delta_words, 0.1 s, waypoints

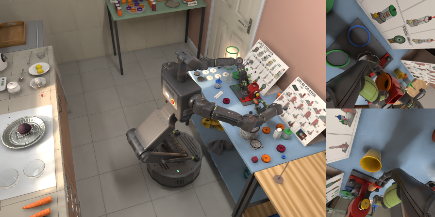R 736 1489 1488, -27 7 96, -17 98 -12, 30, tips 15 25 124, 24 69 125, 6 69 126, -10 40 66, -21 40 59. L 705 1453 1650, 30 3 -95, -16 -98 -8, 49, tips 14 -14 124, 24 -77 125, 7 -79 124, -10 -43 56, -22 -42 51. Base. Camera 1569, 0 72 69, 100 0 0

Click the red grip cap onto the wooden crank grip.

R right 3 up 1 near 14 tipaway 1 ccw 1 close 1t500500500i500499500m500500499r500500499l499500499 L left 1 tipaway 0 close 14t506453483i497521496m499523493r500501500l501500500 B500500500
